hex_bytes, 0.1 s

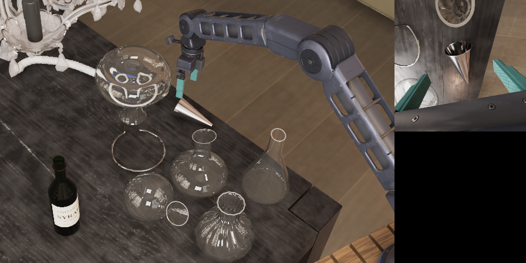R 89 1510 1506, -4 98 -21, 39 21 90, 110. Camera 1633, 6 75 65, 100 -8 0

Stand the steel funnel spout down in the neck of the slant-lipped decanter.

800800800800800800000
